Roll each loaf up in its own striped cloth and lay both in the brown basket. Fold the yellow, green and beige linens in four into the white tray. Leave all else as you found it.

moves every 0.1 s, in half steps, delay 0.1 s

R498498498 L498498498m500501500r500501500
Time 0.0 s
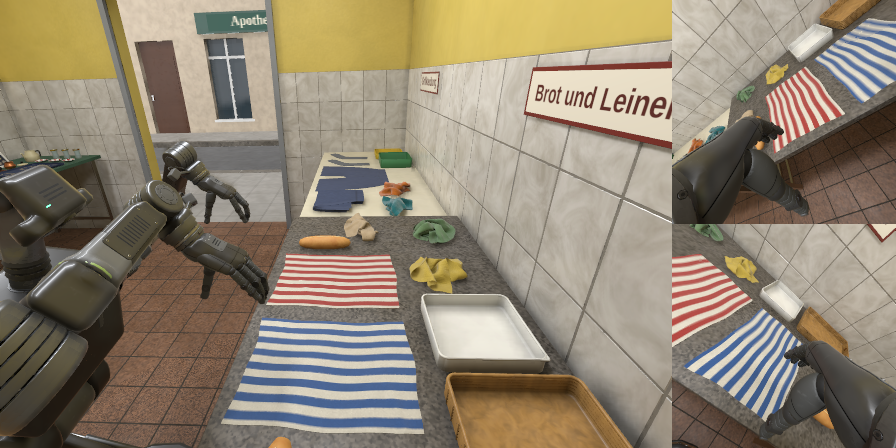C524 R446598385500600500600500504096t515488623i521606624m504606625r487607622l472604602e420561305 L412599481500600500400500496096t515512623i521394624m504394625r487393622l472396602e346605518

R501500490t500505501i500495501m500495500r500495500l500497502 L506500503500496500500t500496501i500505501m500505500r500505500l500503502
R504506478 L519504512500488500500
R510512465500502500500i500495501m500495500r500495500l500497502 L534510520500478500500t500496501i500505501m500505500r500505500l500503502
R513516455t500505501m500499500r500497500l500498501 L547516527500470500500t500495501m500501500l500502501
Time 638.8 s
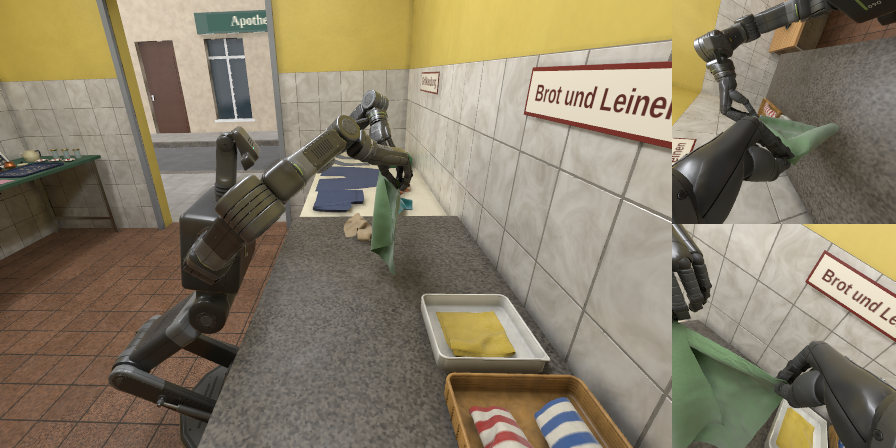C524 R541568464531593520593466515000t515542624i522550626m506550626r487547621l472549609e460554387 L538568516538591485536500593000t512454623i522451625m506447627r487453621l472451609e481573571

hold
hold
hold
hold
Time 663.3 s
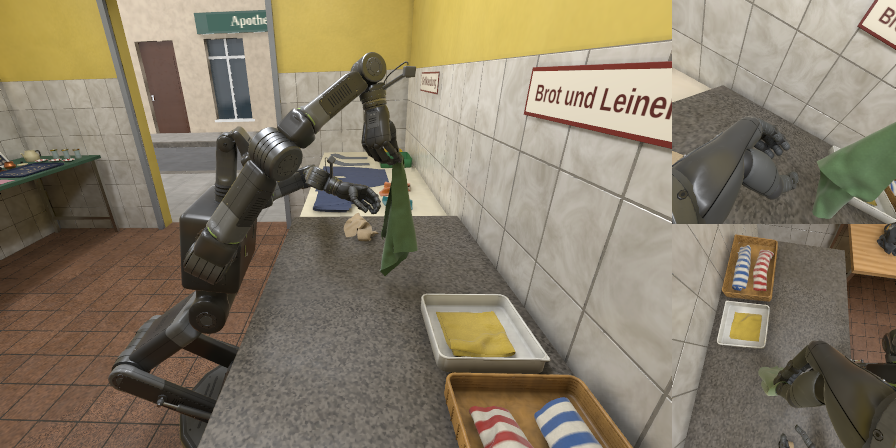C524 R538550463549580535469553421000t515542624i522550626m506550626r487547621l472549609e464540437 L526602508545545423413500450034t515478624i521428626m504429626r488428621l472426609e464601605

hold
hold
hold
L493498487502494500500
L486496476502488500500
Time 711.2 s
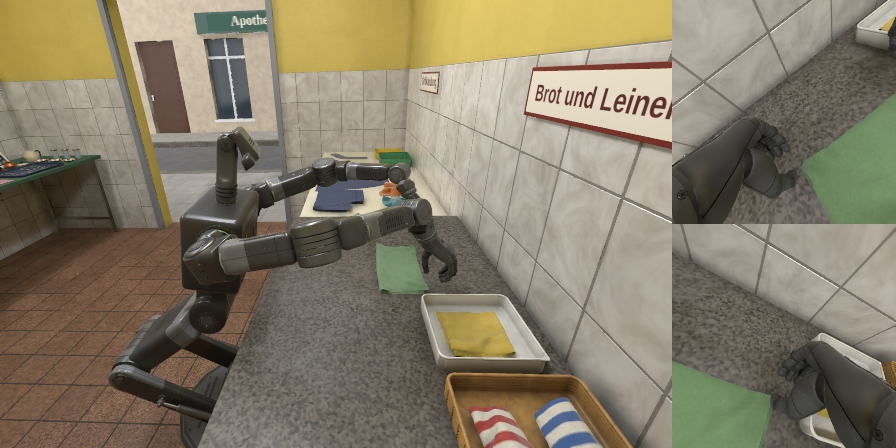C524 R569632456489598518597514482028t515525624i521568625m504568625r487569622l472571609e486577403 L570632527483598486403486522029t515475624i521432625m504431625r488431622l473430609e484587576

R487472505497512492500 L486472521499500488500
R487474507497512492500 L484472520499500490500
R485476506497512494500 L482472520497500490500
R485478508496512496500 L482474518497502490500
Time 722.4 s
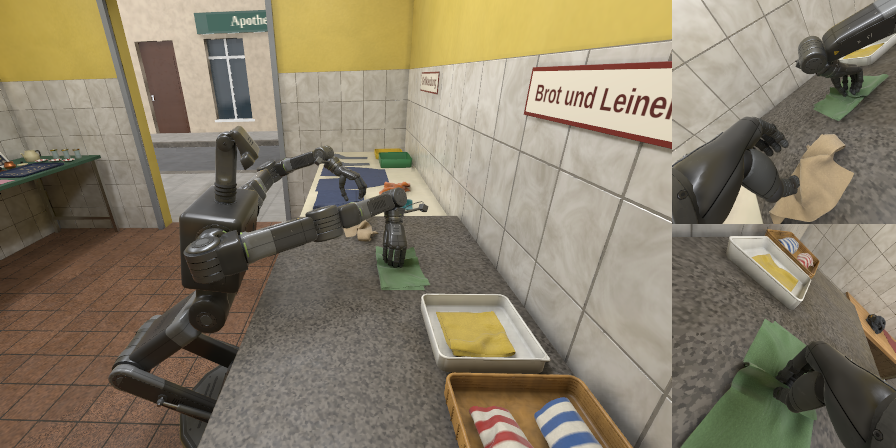C524 R549647490500600500495500400000t514536625i522549625m503551625r487547622l473549609e489597466 L514615572516596476409523534046t515483624i521423625m504422625r488422622l473421609e418601624

R496486496506500499500
R497472494508500497500
R497460494512500497500
R497456494514500498500
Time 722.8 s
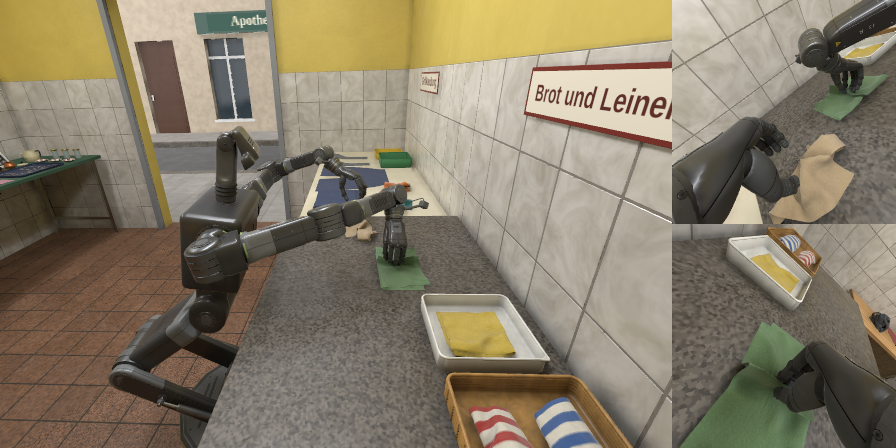C524 R549642490501600506495506400000t514536625i522549625m503551625r487547622l473549609e491592460 L514615572516596476409524534046t515483624i521423625m504422625r488422622l473421609e418601624

R497458494512500497500
R497466494510500499500
R496476496
R496488496504500500500
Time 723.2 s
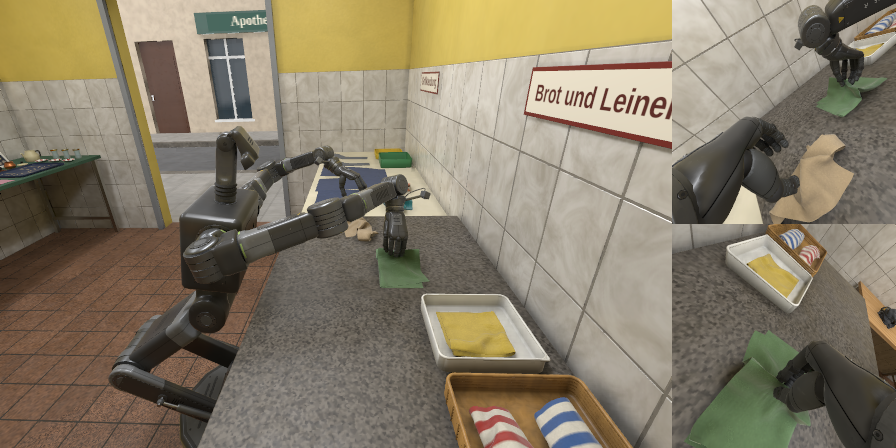C524 R549635489502599513495513401000t514536625i522549625m503551625r487547622l473549609e491588455 L514615572516596476409524534046t515483624i521423625m504422625r488422622l473421609e418601624

L498498498
hold
hold
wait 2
R500500500
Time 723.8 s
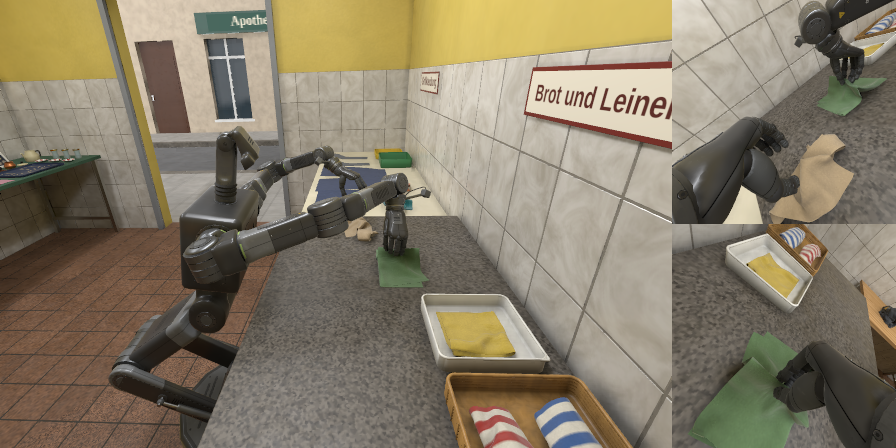C524 R549634489502599514495514401000t514536625i522549625m503551625r487547622l473549609e492587454 L514615572516596476409523534046t515483624i521423625m504422625r488422622l473421609e418601624

hold
hold
hold
hold
R496484496502500498500
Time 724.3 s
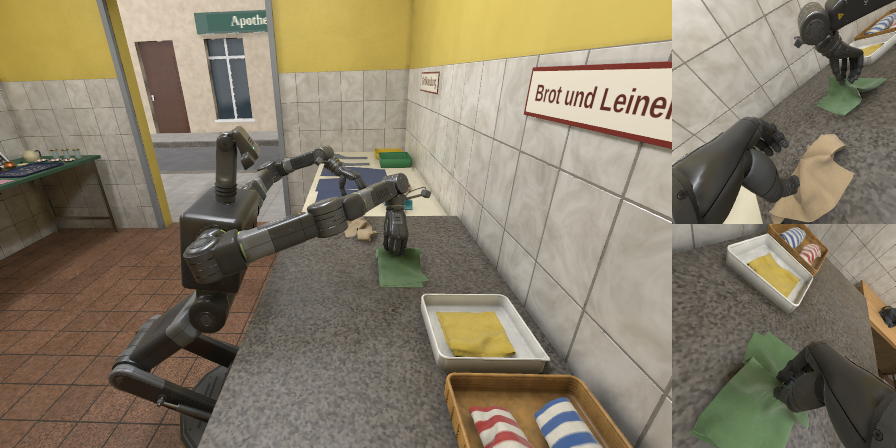C524 R549635490502599514495514401000t514536625i522549625m503551625r487547622l473549609e491588455 L514615572516596476409523534046t515483624i521423625m504422625r488422622l473421609e418601624

R495466493504500496500
R495450491509498495500
R493440489511496495500
R494436485511494495500
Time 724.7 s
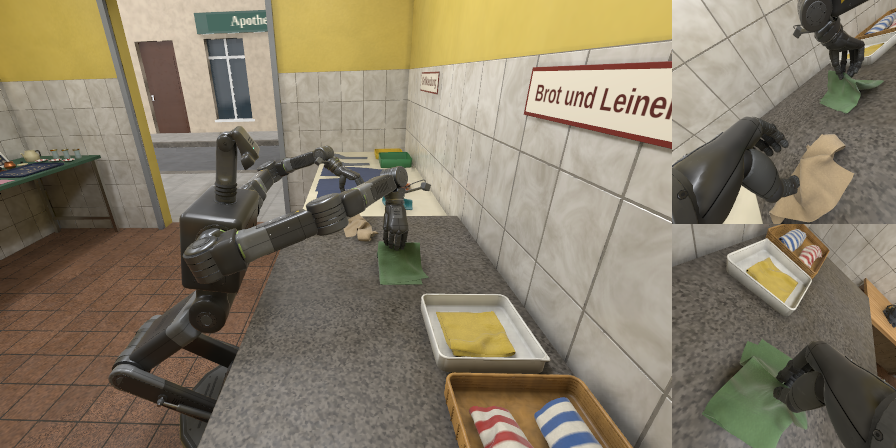C524 R549626489505598519497520402000t514536625i522550625m503551625r487547622l473549609e491582449 L514615572516596476409523534046t515483624i521423625m504422625r488422622l473421609e418601624

R492438483509492495500
R492442483505486494500
R490448481499482494500
R490456479497480494500e487462470
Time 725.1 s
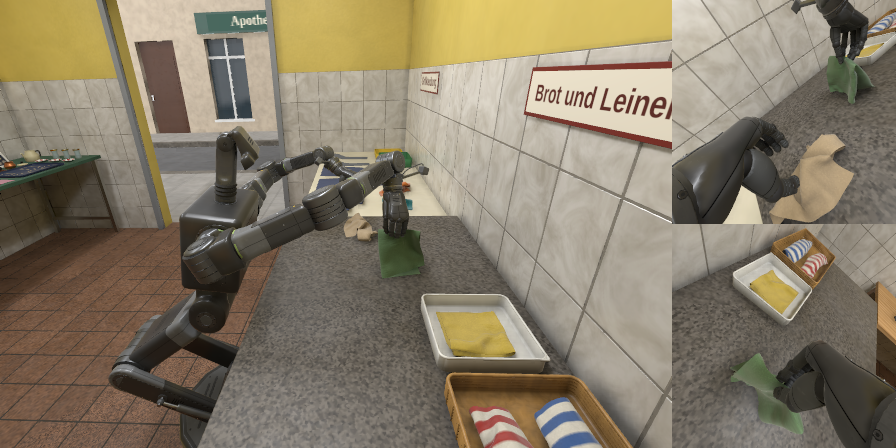C524 R547614486507597523507522403000t514536625i522550625m503551625r487547622l473549609e490575442 L514615572516596476409524534046t515483624i521423625m504422625r488422622l473421609e418601624

R491460475495480493500e485460470
R489470473495480493500e487462470
R489480475492480495500e483466470
R489486475492480499500e481466476
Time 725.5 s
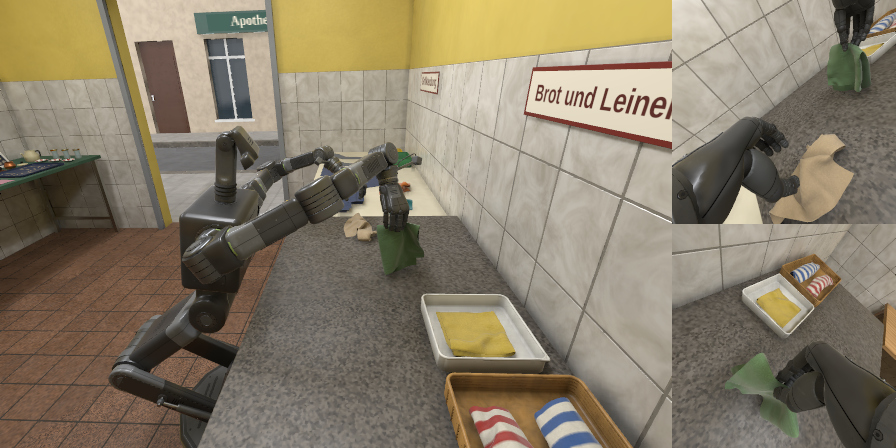C524 R546607481508598520523517404000t514536625i522550625m503551625r487547622l473549609e487566434 L514615572516596476409524534046t515483624i521423625m504422625r488422622l473421609e418601624

R488488477492480499500e484468484
R490490477490480499500e486478480
R489490475490480499500
R489490475490480499500
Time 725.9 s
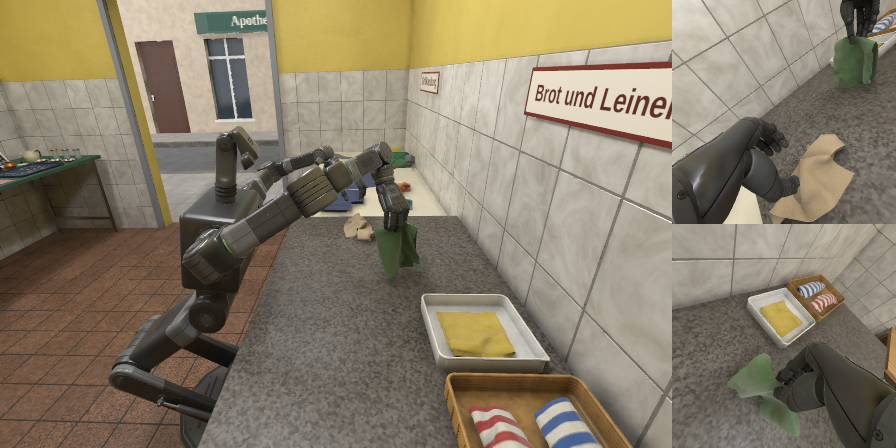C524 R544606476506599514537511408000t514536625i522549625m503551625r487547622l473549609e484561429 L514615572516596476409524534046t515483624i521423625m504422625r488422622l473421609e418601624

R489490475492480499500
R489490475492480499500
R487492472490482499500
R487494472490482499500
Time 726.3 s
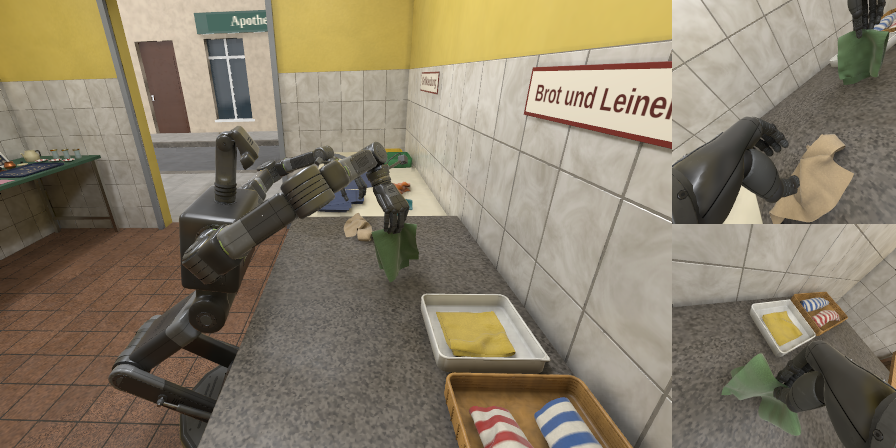C524 R542604470505600508550504414000t514536625i522549625m503551625r487547622l473549609e482559423 L514615572516596476409523534046t515483624i521423625m504422625r488422622l473421609e418601624

R489494473490480501500
R489494471490480501500
R489496469490480499500
R489496469492480499500
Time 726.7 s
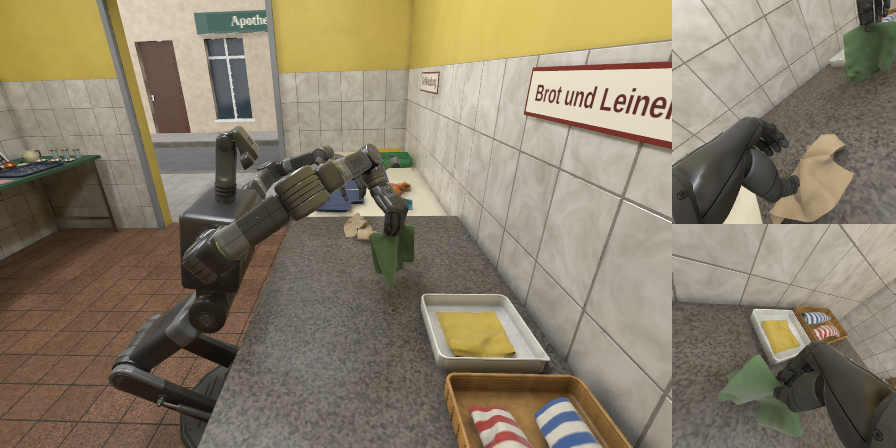C524 R540604464505600501563498422000t514536625i522549625m503551626r487547622l473549609e479557416 L514615572516596476409523534046t515483624i521423625m504422625r488422622l473421609e418601624

R489496469492480499500
R490496467492480499500
R490498465492480497500
R492498463494480497500
